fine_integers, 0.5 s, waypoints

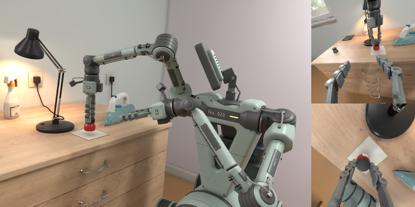R 388 -498 884, 1 0 -100, -84 -55 0, 40. L 432 -233 952, 21 -93 -32, -98 -22 1, 82. Camera 1156 415 1197, -79 -58 -19, -60 80 8
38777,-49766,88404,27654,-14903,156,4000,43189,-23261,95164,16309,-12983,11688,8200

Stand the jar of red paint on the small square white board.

38159,-49612,88419,27558,-15002,22,3109,40797,-34371,91597,15521,-13656,11070,8200
